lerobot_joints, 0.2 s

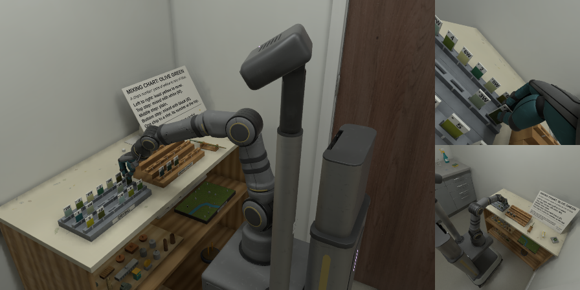R joints 13 7 22 104 -19 27 22, 550 63 869, 11 0 -99, 99 0 11, 0, tips 13 34 103, 18 43 105, 4 43 105. Torso joints 348. Base. Camera -280 794 1535, 47 -75 -46, -86 -51 -3
{"j1.pos": 13.0, "j2.pos": 7.4, "j3.pos": 22.2, "j4.pos": 104.3, "j5.pos": -18.6, "j6.pos": 26.7, "j7.pos": 21.6, "grip.pos": 0, "thumb_x.pos": 12.9, "thumb_y.pos": 34.2, "thumb_z.pos": 103.2, "index_x.pos": 18.0, "index_y.pos": 42.7, "index_z.pos": 104.5, "middle_x.pos": 3.8, "middle_y.pos": 42.9, "middle_z.pos": 105.0, "t1.pos": 347.9, "forward.pos": 0.0, "left.pos": 0.0, "turn_left.pos": 0.0}

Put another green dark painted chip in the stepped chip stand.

{"j1.pos": 16.2, "j2.pos": 4.1, "j3.pos": 22.8, "j4.pos": 98.7, "j5.pos": -9.8, "j6.pos": 34.6, "j7.pos": 11.9, "grip.pos": 0, "thumb_x.pos": 17.5, "thumb_y.pos": 63.3, "thumb_z.pos": 85.4, "index_x.pos": 15.4, "index_y.pos": 23.1, "index_z.pos": 93.3, "middle_x.pos": 4.4, "middle_y.pos": 31.3, "middle_z.pos": 98.2, "t1.pos": 347.9, "forward.pos": 0.0, "left.pos": 0.0, "turn_left.pos": 0.0}
